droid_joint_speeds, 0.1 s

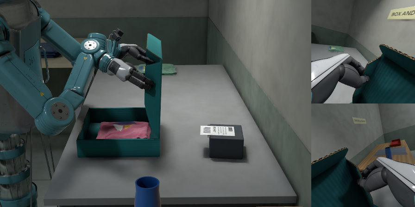R joints 44 15 -54 119 -31 -115 133, 530 -139 256, 85 14 -50, 17 -99 1, 0, tips 19 44 122, 20 58 124, 4 56 122. L joints 47 13 -58 116 -28 -116 137, 536 117 254, 85 -16 -50, -19 -98 0, 0, tips 18 -42 123, 21 -56 126, 4 -54 123. Torso joints 331. Base. Camera 533 -1470 681, 1 94 -35, 100 -2 -1

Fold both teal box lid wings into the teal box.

[0.00, -0.03, 0.00, -0.03, -0.02, -0.01, 0.02, 1.00, -0.002, 0.012, -0.015, 0.003, 0.009, 0.007, 0.000, 0.000, 0.000, 0.00, 0.00, 0.00, 0.00, 0.00, 0.01, 0.00, 1.00, -0.009, 0.000, -0.005, 0.000, 0.009, -0.010, -0.004, -0.031, 0.030, 0.000, 0.000, 0.000, 0.00]
